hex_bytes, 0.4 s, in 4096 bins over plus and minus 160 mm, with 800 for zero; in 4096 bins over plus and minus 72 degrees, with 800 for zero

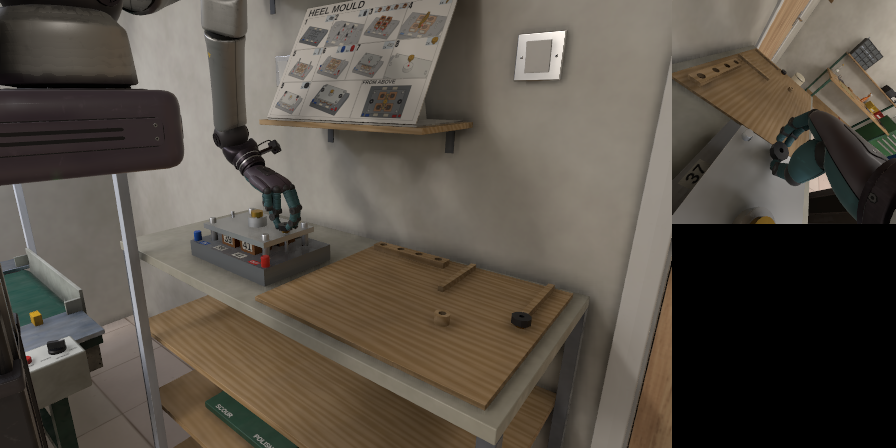R -116 273 905, 13 98 -11, 76 -17 -63, 29, tips 17 25 124, 24 69 126, 6 70 125, -10 43 56, -22 42 51. Base. Camera 380, 0 29 96, 100 1 0

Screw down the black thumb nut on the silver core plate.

80680D8058028CE3B59897FB7E28007FB8258008008198007FF7EA85B8037EE838800800800
